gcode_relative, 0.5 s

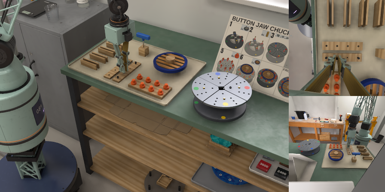R 552 140 52, 0 1 -100, 62 79 1, 7. Base. Camera 778 -1314 1025, -7 78 -62, 100 6 -4

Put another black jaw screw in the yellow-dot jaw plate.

G91 G1 X54.8 Y-31.9 Z49.8 A-0.2 B0.0 C11.3 S0.2
